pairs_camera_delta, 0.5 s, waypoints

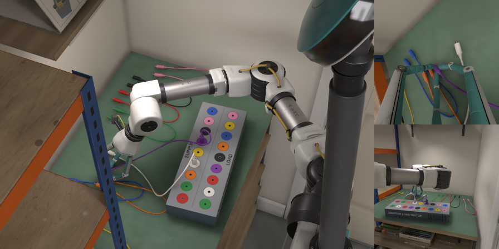R -248 146 1751, -47 58 66, 87 20 45, 12, tips 0 -15 198, 10 6 197, -9 5 197. Base. Camera 1486, -1 -61 -79

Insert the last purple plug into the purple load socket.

position x=+0 y=-16 z=-22 rotation rx=-0.2 ry=-0.4 rz=+0.3 grip=-12 thumb thumb_x=+0 thumb_y=+9 thumb_z=-2 index index_x=-11 index_y=-6 index_z=-4 middle middle_x=+10 middle_y=-5 middle_z=-3 | base forward=+0 left=+0 turn_left=+0.0
